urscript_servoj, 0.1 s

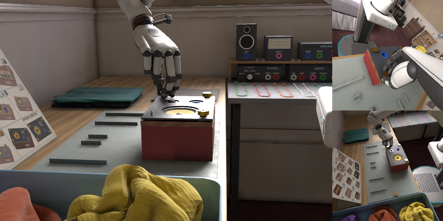R joints 16 51 65 -26 122 161, 608 -113 137, 0 0 -100, -75 66 0, 17, tips 21 47 177, 34 86 178, 8 85 178, -14 61 79, -31 59 72. Torso joints 515. Base. Camera 257 999 347, 29 -93 -23, -96 -29 -2
servoj([0.2756, 0.8831, 1.1307, -0.4622, 2.1269, 2.8100])
rq_move(222)
set_thumb([0.021, 0.047, 0.177])
set_index([0.034, 0.086, 0.178])
set_middle([0.008, 0.085, 0.178])
set_ring([-0.014, 0.061, 0.079])
set_little([-0.031, 0.059, 0.072])
set_torso([0.515])
set_base([0.000, 0.000, 0.0000])

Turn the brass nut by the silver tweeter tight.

servoj([0.2676, 0.8886, 1.1207, -0.4999, 2.1495, 2.7630])
rq_move(220)
set_thumb([0.021, 0.046, 0.176])
set_index([0.034, 0.088, 0.178])
set_middle([0.009, 0.085, 0.177])
set_ring([-0.014, 0.062, 0.079])
set_base([0.000, 0.000, 0.0002])
